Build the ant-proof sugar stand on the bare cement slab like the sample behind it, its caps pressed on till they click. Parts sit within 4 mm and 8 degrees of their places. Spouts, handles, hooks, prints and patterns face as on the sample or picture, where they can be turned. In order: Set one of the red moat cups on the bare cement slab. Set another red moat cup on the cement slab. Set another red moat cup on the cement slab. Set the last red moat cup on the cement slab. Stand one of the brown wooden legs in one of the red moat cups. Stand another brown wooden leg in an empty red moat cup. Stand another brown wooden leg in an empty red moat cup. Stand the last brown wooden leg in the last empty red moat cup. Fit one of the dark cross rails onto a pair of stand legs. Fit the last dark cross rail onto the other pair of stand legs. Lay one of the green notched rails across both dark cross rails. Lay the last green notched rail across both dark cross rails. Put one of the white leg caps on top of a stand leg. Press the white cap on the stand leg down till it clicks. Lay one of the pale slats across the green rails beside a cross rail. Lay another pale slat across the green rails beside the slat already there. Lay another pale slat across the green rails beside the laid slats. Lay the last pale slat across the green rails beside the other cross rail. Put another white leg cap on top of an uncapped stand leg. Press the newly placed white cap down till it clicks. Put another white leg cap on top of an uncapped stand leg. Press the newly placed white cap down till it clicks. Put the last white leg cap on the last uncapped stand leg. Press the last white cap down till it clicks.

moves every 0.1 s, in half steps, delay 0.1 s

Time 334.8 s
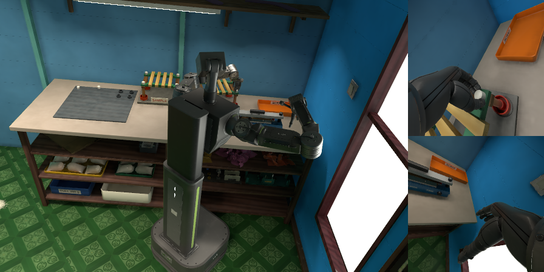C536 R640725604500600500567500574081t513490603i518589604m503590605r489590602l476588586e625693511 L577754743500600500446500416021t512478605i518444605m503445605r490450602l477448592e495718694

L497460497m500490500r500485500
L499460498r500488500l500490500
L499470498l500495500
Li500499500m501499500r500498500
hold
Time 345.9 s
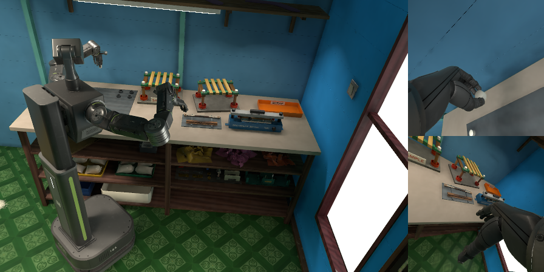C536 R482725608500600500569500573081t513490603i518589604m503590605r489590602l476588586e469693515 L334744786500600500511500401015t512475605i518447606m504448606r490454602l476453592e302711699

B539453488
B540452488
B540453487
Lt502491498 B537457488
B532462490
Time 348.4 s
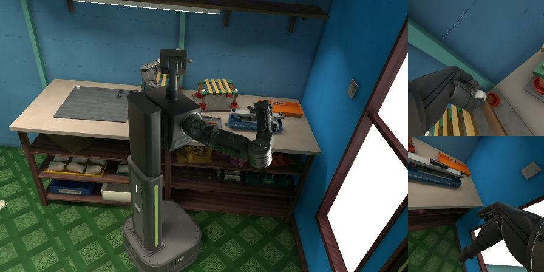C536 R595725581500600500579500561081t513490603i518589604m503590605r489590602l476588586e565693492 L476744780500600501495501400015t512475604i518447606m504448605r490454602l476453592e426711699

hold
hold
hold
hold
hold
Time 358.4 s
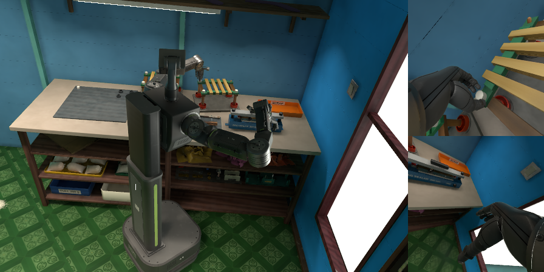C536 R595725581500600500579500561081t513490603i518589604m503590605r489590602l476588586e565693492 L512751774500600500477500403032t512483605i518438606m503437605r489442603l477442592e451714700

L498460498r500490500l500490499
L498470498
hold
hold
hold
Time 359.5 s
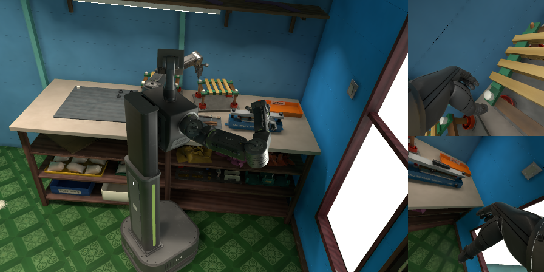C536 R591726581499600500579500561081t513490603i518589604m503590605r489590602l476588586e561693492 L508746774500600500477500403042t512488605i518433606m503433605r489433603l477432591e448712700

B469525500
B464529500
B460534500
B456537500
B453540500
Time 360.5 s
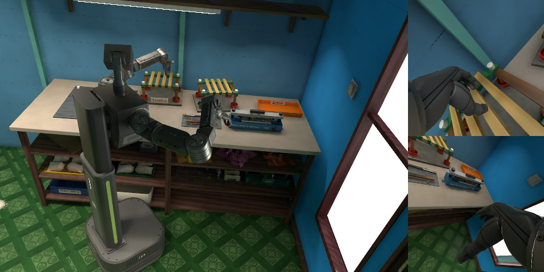C536 R530725584500600500579500561081t513490603i518589604m503590605r489590602l476588586e503693495 L447746777500600500477500403042t512488605i518433606m503433605r489433603l477432591e390712702

B447545500
B448543500
B451541500
B454539500
B457536500
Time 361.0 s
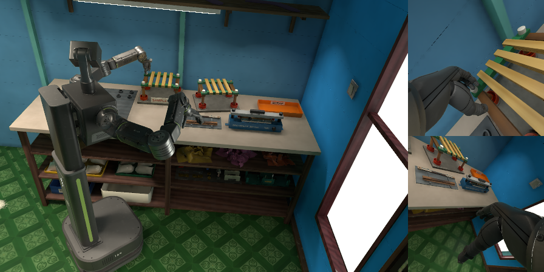C536 R493725585500600500579500561081t513490603i518589604m503590605r489590602l476588586e466692496 L410746778500600500477500403042t512488605i518433606m503433605r489433603l477432591e354712704

B462532500
B467528500
L502498496 B472523500
B478518500
B484513500
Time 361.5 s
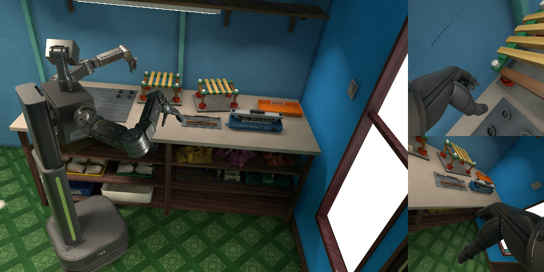C536 R467725586500600500579500561081t513490603i518589604m503590605r489590602l476588586e437692497 L385746779500600500477500403042t512488605i518433606m503433605r489433603l477432591e325712705

B490509500
hold
hold
hold
hold
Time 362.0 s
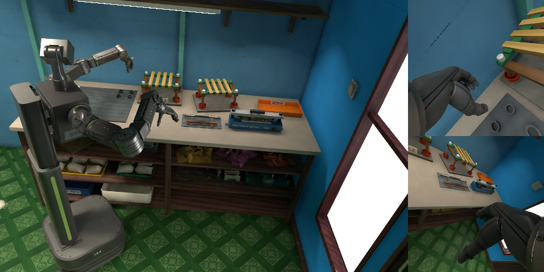C536 R465725587500600500579500561081t513490603i518589604m503590605r489590602l476588586e434692498 L382746780500600500477500403042t512488605i518433606m503433605r489433603l477432591e322712705

hold
hold
hold
hold
hold
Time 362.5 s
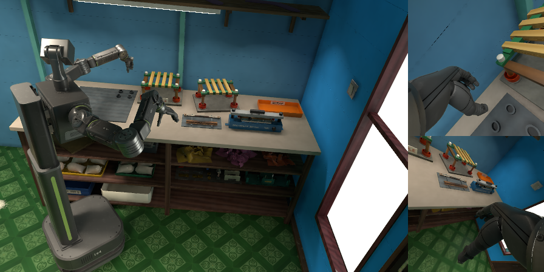C536 R465725586500600500579500561081t513490603i518589604m503590605r489590602l476588586e434693498 L382746779500600500477500403042t512488605i518433606m503433605r489433603l477432591e321712705

hold
hold
L494500498
L476506499
L452514497
L426522500
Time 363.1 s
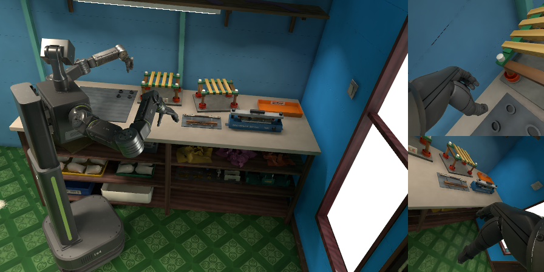C536 R465725586500600500579500561081t513490603i518589604m503590605r489590602l476588586e434693498 L380747779500600500477500403042t512488605i518433606m503433605r489433603l477432591e318713705

L406528498
L390534500
L378538499
L370540498
L366540498
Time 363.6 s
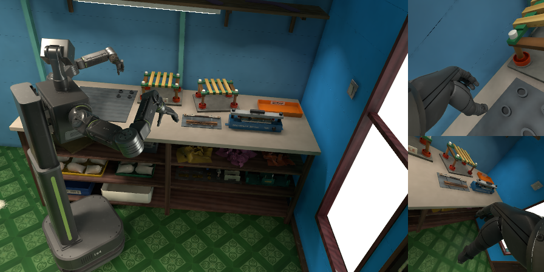C536 R464725586500600500579500561081t513490603i518589604m503590605r489590602l476588586e434693498 L359754780500600500477500403042t512488605i518433606m503433605r489433603l477432591e296716704

L364540498
L364542498
L366542498
L366540498
L366540498500498500500
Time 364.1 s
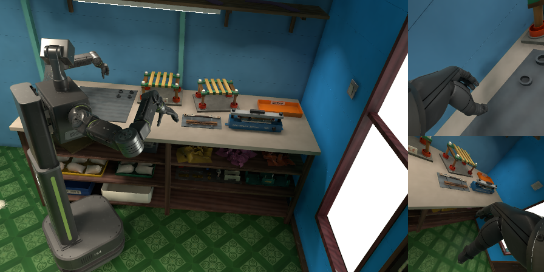C536 R464725586500600500579500561081t513490603i518589604m503590605r489590602l476588586e434692498 L333762780500600500477500403042t512488605i518433606m503433605r489433603l477432591e279712699

L366540498
L366540498
L366540498
L368542498
L374542499
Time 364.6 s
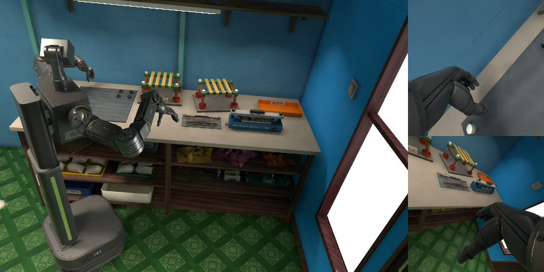C536 R464725586500600500579500561081t513490603i518589604m503590605r489590602l476588586e434692498 L302772780500600500478500403042t512488605i518433606m503433605r489433603l477432591e266704692

L394540500
L418536499
L448532499
L468528498
L484518499
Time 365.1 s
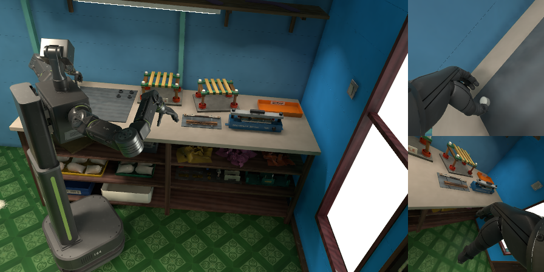C536 R464725587500600500579500561081t513490603i518589604m503590605r489590602l476588586e434692498 L284780780500600500478500403042t512488605i518433606m503433605r489433603l477432591e265704691

hold
hold
hold
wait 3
L502498496
hold
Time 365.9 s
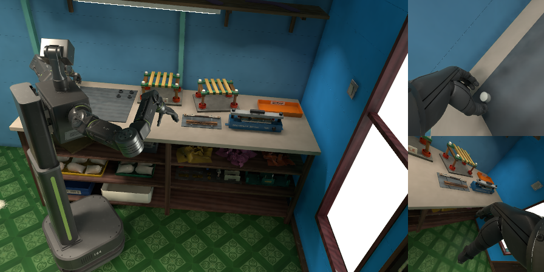C536 R464725587500600500579500561081t513490603i518589604m503590605r489590602l476588586e434692498 L282783780500600500478500402042t512488605i518433606m503433605r489433603l477432591e266705692

hold
hold
L500510498t500496500i500503500m500503500r500503500l500504500
L500522500t500494500i500506500m500505500r500505500l500506500
L500526500t500494500m500505500r500505500l500506500
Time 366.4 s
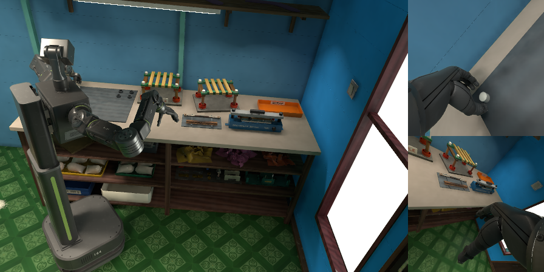C536 R464725586500600500579500561081t513490603i518589604m503590605r489590602l476588586e434692498 L283784780500600500478500402040t512487605i518434606m503435605r489434603l477434591e266706692

L498522500t500495500i500507500m500505500r500506499l500506500
L498512498t500495500i500507500m500505500r500506499l500505500
Lt500495500i500507500m500505500r500506500l500505500
Lt500495500i500508499m500505500r500505500l500505500
Lt500495500i500508500m500505500r500505500l500504500
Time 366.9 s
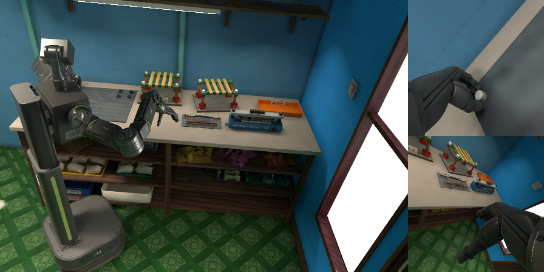C536 R464725587500600500579500561081t513490603i518589604m503590605r489590602l476588586e434692498 L283787780500600500478500402021t513478605i518446606m504443605r489443602l477443591e268708693

L500498498t500495500i500507500m500505500r500505500l500504500
Lt500500499i500501500m500505500r500505500l500504500
Li500500499m500505500r500505500l500504500
Lm500506500r500505500l500504500
Lt501495500i500505499m500500499r500507500l500507500
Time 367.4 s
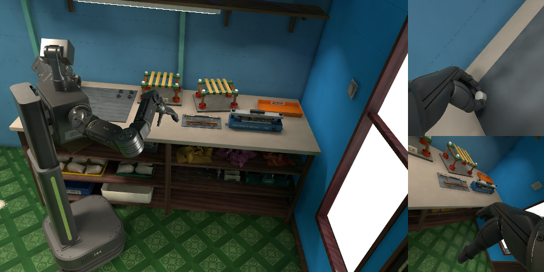C536 R464725587500600500579500561081t513490603i518589604m503590605r489590602l476588586e434692498 L283787780500600500478500402017t512479604i518448606m503449606r489450602l477448591e268708693

L498494498t501489498i500508498m500500499
L498478498t500491499i500506499m500499499l500504500
L500458498t500492498m500501499
L500434496m500502499
L500412496i499506498
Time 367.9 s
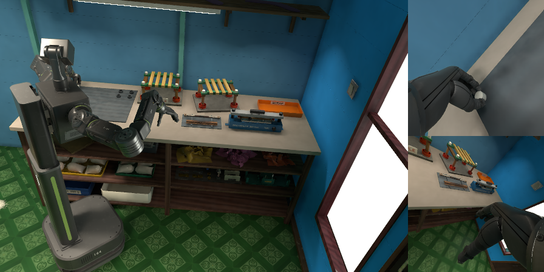C536 R464725587500600500579500561081t513490603i518589604m503590605r489590602l476588586e434692498 L283784780500600500478500402015t512477605i518450606m503448605r489456602l477454592e267707692

L500388496e469460476
L500372498i499507498
L500366498t501492498
L498370498t502491498
L498384498t502490498i500507498m500503499
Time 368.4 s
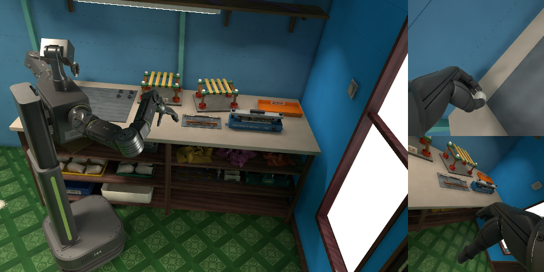C536 R464725586500600500579500561081t513490603i518589604m503590605r489590602l476588586e434692498 L283759780500600500478500402015t512477604i518450606m503448605r489456602l477455592e261698687

L498402496
L500436496t501490498i499508497
hold
L500488498
hold
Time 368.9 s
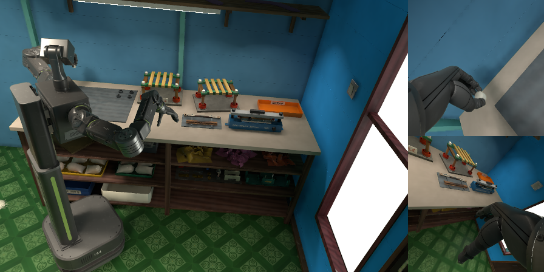C536 R464725587500600500579500561081t513490603i518589604m503590605r489590602l476588586e434692498 L283744780500600500478500402015t512477605i517450606m503449605r489456602l477455592e259695685

Lt501491498i500507498m500502500
Lt501493498i500506498m500501499
B502499499
B509495495
Lm501501500 B518488490
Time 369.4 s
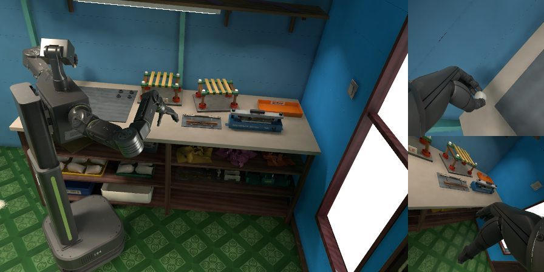C536 R465725586500600500580500561081t513490603i518589604m503590605r489590602l476588586e435692497 L285744780500600500477500403015t512477604i518450606m503449605r489456602l477455592e261695686

B528482485
B536477480
B544472476
B549468473
B553466471
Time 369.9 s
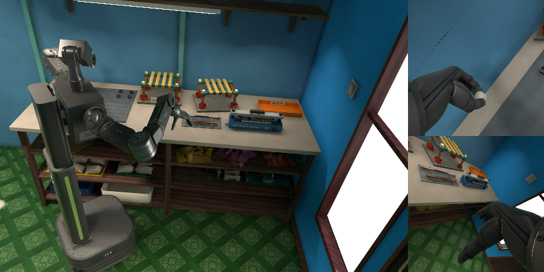C536 R490725577500600500584500554081t513490603i518589604m503590605r489590602l476588586e453692491 L325744785500600500470500405015t512477604i518450606m504448605r489456602l477455592e294694692

B554465470
B555464469
B554465470
B551467471
B547469474
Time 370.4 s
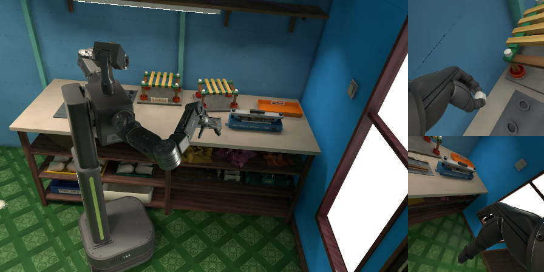C536 R522725562500600500589500545081t513490603i518589604m503590605r489590602l476588586e473692482 L379744786500600500460500408015t512477604i518450606m504448605r489456602l477455592e333695697

B541473477
B534479482
B525484486
B516490491
B507496496
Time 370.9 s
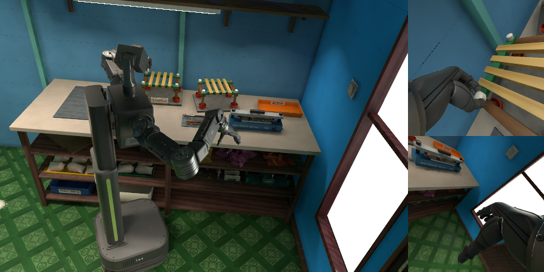C536 R543725550500600500592500539081t513490603i518589604m503590605r489590602l476588586e489693472 L416744783500600500454500411015t512477604i518450606m504448605r489456602l477455592e367694698

B506499498
L494502501 B512497494
B523495489
B533492484
B542490481
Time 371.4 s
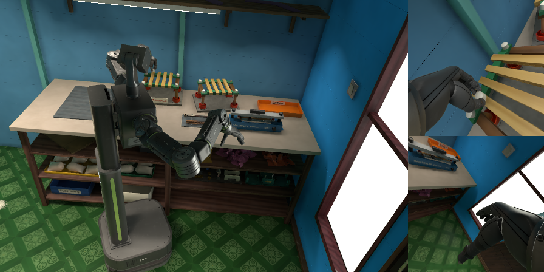C536 R548724548500600500593500536081t513490603i518589604m503590605r489590602l476588586e494692471 L428744784501600500451500413015t512477604i518450606m504448605r489456602l477455592e377695699

B548488477
B553487474
B557486472
B559485472
B560485471
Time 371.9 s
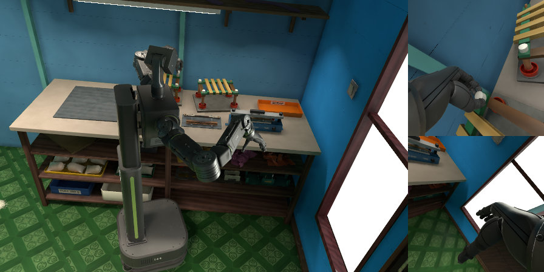C536 R574725539500600500596500527081t513490603i518589604m503590605r489590602l476588586e511692468 L477744785500600500443500418015t512477604i518450606m504448605r489456602l477455592e415695705

B560485471
B558486472
B553487475
B548488477
B541490480
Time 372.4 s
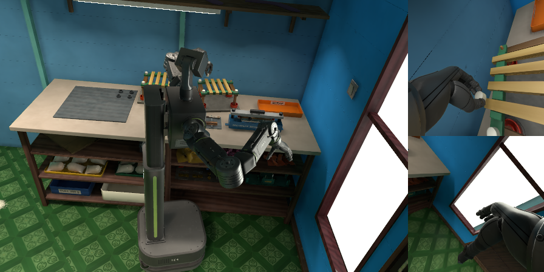C536 R602725526500600500598500517081t513490603i518589604m503590605r489590602l476588586e532692462 L530744781500600500435500424015t512477604i518450606m504448605r489456602l477455592e461695708

B533492484
B524494488
B515497493
hold
hold
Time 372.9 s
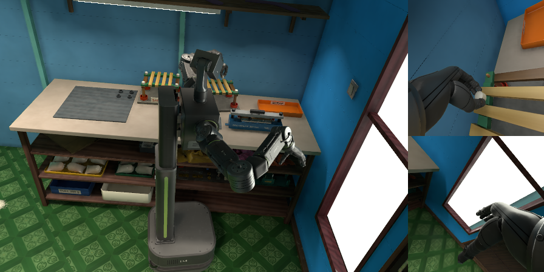C536 R614725519500600500599500513081t513490603i518589604m503590605r489590602l476588586e542693458 L554744777500600500432500427015t512477604i518450606m504448605r489456602l477455592e485694708

hold
hold
hold
hold
hold
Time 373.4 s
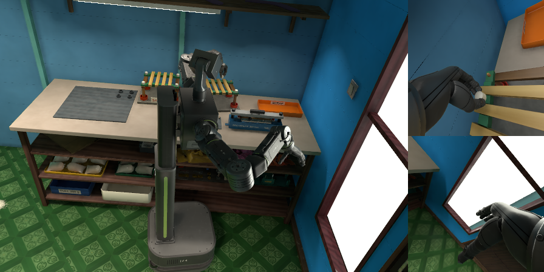C536 R613725519500600500599500513081t513490603i518589604m503590605r489590602l476588586e542692458 L554744778500600500432500427015t512477604i518450606m504448605r489456602l477455592e485695708

hold
hold
hold
hold
L521500505500488500500
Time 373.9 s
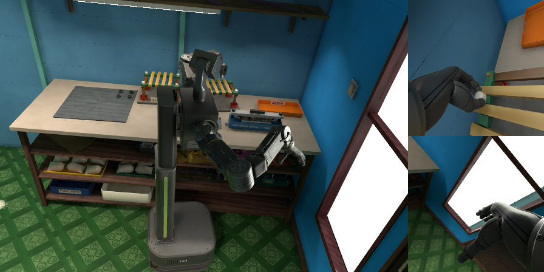C536 R613725519500600500599500513081t513490603i518589604m503590605r489590602l476588586e542692458 L553744778500600500432500427015t512477604i518450606m504448605r489456602l477455592e485695708

L542500512500476500500
L560504517500464500500
L567508517500460500500
L565512518502460499500t501491499i499507498
L558514518502464499500t501491498
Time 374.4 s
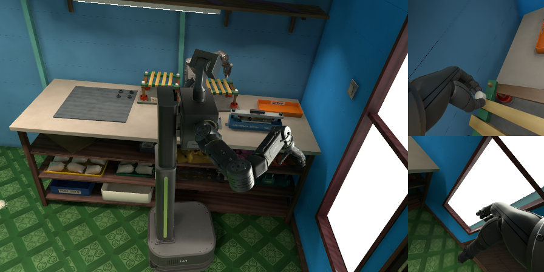C536 R613725519500600500599500513081t513490603i518589604m503590605r489590602l476588586e542692458 L565745781500600499450499413015t512477605i518450606m504448605r489456602l477455592e498704710

L544518511502474499500t501490498i499508498
L528520506502484499500i500508497m500502499
L514516502503492501500
Lt501493499i500507498
Lm500501500
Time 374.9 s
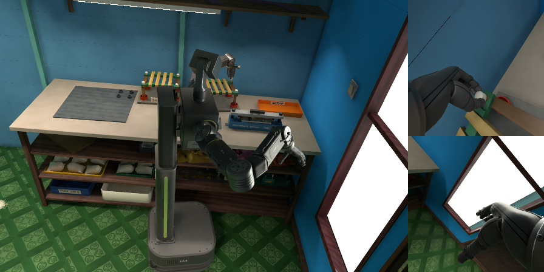C536 R613725519500600500599500513081t513490603i518589604m503590605r489590602l476588586e542692458 L571749783500600500461500408015t512477605i518450606m504449605r489456602l477455592e507710710

hold
Li499506498
hold
L497498499499500498500
L498498501
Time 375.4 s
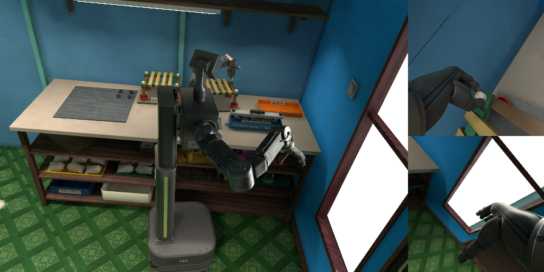C536 R613725519500600500599500513081t513490603i518589604m503590605r489590602l476588586e542692458 L571749783500600501461500408015t512477605i518450606m504448606r489456602l477455592e507710710

L500498500498500496500
L500500500
L499504498
L497512499
L497516499
